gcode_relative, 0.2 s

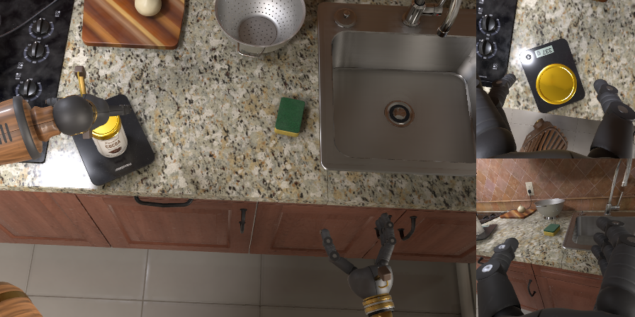R 727 -16 175, 50 86 0, 86 -50 0, 110, tips 0 -65 145, 23 63 147, 0 63 146, -23 63 147. L 491 572 196, 32 39 -86, 77 -64 0, 115, tips 0 67 145, 23 -102 129, 0 -66 147, -23 -103 129. Camera 283 -82 1379, 28 27 -92, 73 -68 2

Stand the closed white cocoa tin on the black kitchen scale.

T2 G91 G1 X8.7 Y9.8 Z32.4 A0.0 B0.0 C0.0 S114.5
